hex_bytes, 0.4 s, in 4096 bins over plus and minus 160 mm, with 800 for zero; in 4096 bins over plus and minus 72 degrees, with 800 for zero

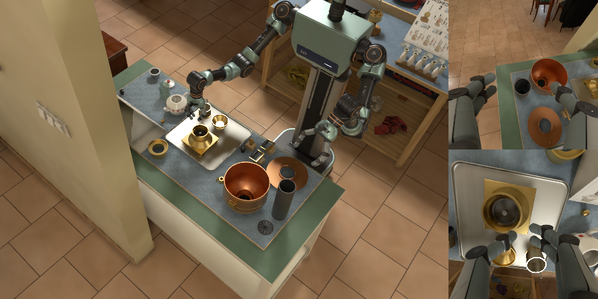R -87 1509 1345, -4 100 -5, -88 -1 47, 20, tips 0 -19 146, 12 18 147, -12 18 147. L 356 1229 927, -58 70 -41, -58 0 82, 89, tips 0 54 146, 12 -52 147, -12 -52 147. Base. Camera 1664, 3 80 61, 100 -4 0

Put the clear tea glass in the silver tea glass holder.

606B447F97FD84D84BC658007D180180082D8008008348018028058008008008004AF800800800800800800800800800800800800
